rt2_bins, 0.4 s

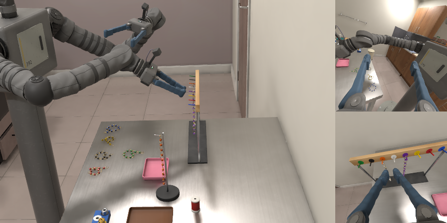R 751 -40 199, 80 21 -56, 26 -97 0, 13. L 452 103 348, -27 -96 -7, -95 26 17, 124. Camera 1223 -1487 871, -31 84 -44, 95 32 -6

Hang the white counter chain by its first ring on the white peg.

0 126 136 129 128 128 128 228 128 128 128 128 128 128 0
